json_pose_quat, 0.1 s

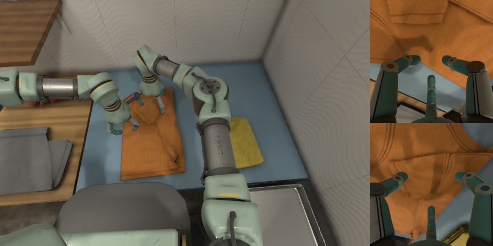R 613 -32 52, 0 0 -100, 4 -100 0, 99, tips 0 -58 147, 50 29 147, -50 29 147. L 490 76 59, 2 -4 -100, -32 -95 4, 47, tips 0 32 146, 28 -16 147, -27 -16 147. Base. Camera 93 -147 729, 52 -1 -86, -3 -100 0
{"right": {"position": [0.613, -0.032, 0.052], "rotation": [0.002, -1.000, -0.021, -0.001], "gripper": 0.099, "thumb": [0.000, -0.058, 0.147], "index": [0.050, 0.029, 0.147], "middle": [-0.050, 0.029, 0.147]}, "left": {"position": [0.490, 0.076, 0.059], "rotation": [0.020, 0.987, -0.160, 0.014], "gripper": 0.047, "thumb": [0.000, 0.032, 0.146], "index": [0.028, -0.016, 0.147], "middle": [-0.027, -0.016, 0.147]}, "base": [0.000, 0.000, 0.000]}

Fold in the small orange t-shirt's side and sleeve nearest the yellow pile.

{"right": {"position": [0.613, -0.033, 0.049], "rotation": [-0.002, -0.999, -0.043, -0.001], "gripper": 0.100, "thumb": [0.000, -0.057, 0.147], "middle": [-0.050, 0.028, 0.147]}, "left": {"position": [0.497, 0.078, 0.054], "rotation": [0.000, 0.989, -0.148, 0.005], "gripper": 0.048, "middle": [-0.028, -0.016, 0.147]}}
